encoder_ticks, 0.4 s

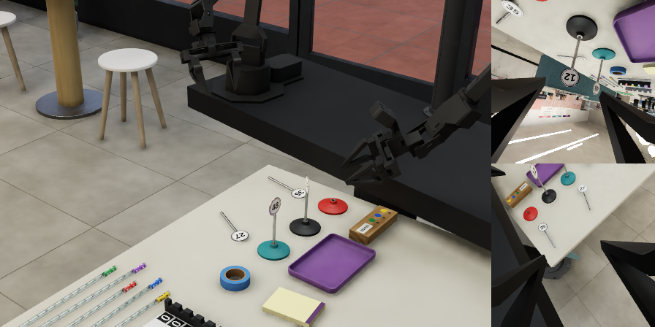R joints 20 -14 128 37 48 112, 339 -269 977, 18 54 -82, 93 -37 -4, 66. L joints 63 9 139 -144 32 159, 313 114 895, 65 -58 -49, 67 75 -1, 66. Camera 1438 1000 1675, -60 -64 -47, -73 68 1
2281,1886,3507,2465,2600,3323,66,2766,2148,3627,414,2413,3856,66

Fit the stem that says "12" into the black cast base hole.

done
